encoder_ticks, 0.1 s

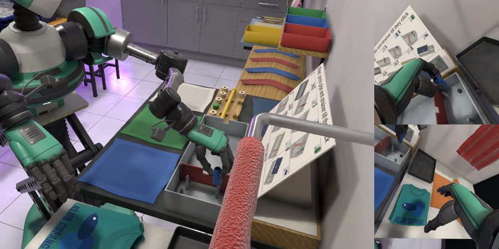R joints 113 68 -91 128 -108 75 -125, 469 -185 198, -1 -1 -100, 99 14 -1, 96, tips 15 -12 123, 21 106 124, 4 106 125, -13 107 122, -28 104 102. L joints 82 28 -71 85 25 -85 75, 676 130 137, 24 9 -97, -89 -38 -25, 14, tips 15 -33 124, 24 -62 126, 6 -61 125, -10 -43 56, -22 -42 51. Torso joints 223. Base. Camera 969 -353 664, -53 63 -57, 75 66 4
3333,2825,1013,3508,823,2896,622,96,15,-12,123,21,106,124,4,106,125,-13,107,122,-28,104,102,2986,2365,1236,3020,2329,1076,2899,14,15,-33,124,24,-62,126,6,-61,125,-10,-43,56,-22,-42,51,223,0,0,2048

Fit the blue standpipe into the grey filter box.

3333,2825,1013,3508,823,2896,623,96,15,-12,123,21,106,124,4,106,125,-13,107,122,-28,104,102,2961,2332,1221,2979,2297,1105,2921,0,18,-53,117,22,-51,122,6,-53,121,-10,-43,56,-21,-42,51,223,0,0,2048
